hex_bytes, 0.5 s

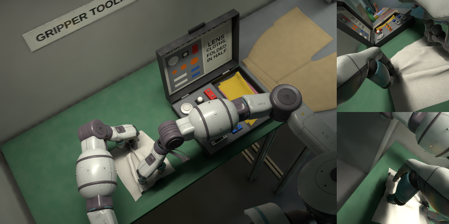R -127 1455 519, 0 100 0, -84 0 -55, 32, tips 21 22 153, 21 94 154, 8 54 93. L -231 1471 670, 0 100 0, -83 0 -55, 8, tips 22 -44 152, 30 -70 154, 6 -74 154. Base. Camera 1490, -4 87 49, 100 4 0

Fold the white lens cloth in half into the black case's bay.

81685D8B87E2801801C228008148008027E680080180C7FD800800800800800800E68800800800800800800800800800800800800
